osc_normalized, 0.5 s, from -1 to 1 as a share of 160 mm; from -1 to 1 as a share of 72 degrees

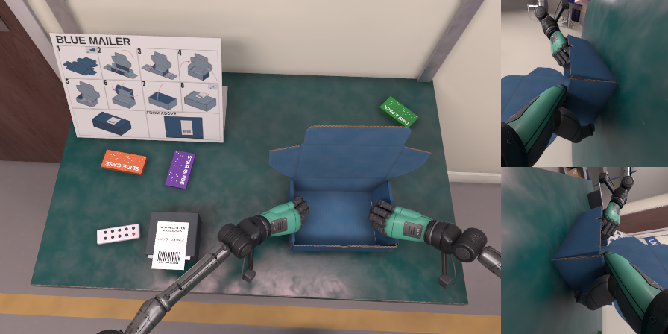R 533 -126 809, 61 12 -79, -1 99 15, 31, tips 15 24 124, 21 71 126, 4 69 125, -13 70 122, -28 72 109. L 543 123 815, 65 -11 -76, 0 99 -14, 30, tips 15 -24 125, 21 -70 125, 4 -69 125, -13 -70 122, -27 -72 109. Base. Camera 210 210 1848, 40 1 -91, 2 -100 0

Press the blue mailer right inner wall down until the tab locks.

[0.004, 0.000, 0.004, 0.000, 0.000, 0.000, 0.38, 0.000, 0.000, 0.000, 0.000, 0.000, 0.000, 0.000, 0.000, 0.000, 0.000, 0.000, 0.000, 0.000, 0.000, 0.000, 0.002, 0.005, 0.009, 0.000, 0.000, 0.000, 0.37, 0.000, 0.000, 0.000, 0.000, 0.000, 0.000, 0.000, 0.000, 0.000, 0.000, 0.000, 0.000, 0.000, 0.000, 0.000, 0.000, 0.000, 0.000]
